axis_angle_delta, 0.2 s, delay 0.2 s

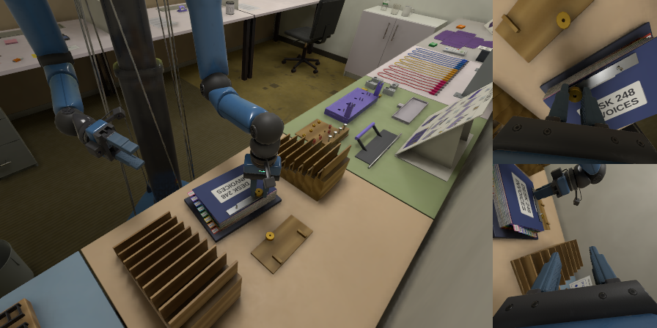R 387 -39 208, 73 67 -10, 15 -2 99, 50. L 486 270 80, 0 0 -100, -39 -92 0, 23. Base. Camera 936 42 656, -68 27 -68, 33 94 5

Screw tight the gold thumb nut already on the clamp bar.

right position: 0.0 0.0 0.0
left position: 0.0 0.0 0.0; rotation: 0.00 0.00 -1.00 50.0; gripper: 0.0
base: 0.0 0.0 0.0
